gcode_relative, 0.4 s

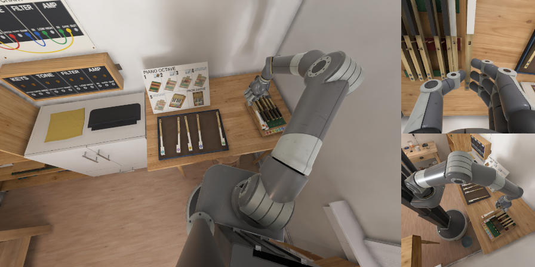R 713 -1 113, -1 8 -100, -48 87 8, 8, tips 0 -17 175, 30 14 178, 0 14 178, -30 14 178. Base. Camera 0 171 918, 42 11 -90, 25 -97 0

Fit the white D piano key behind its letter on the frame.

G91 G1 X28.7 Y-44.7 Z-6.8 A0.3 B-0.4 C1.9 S0.0
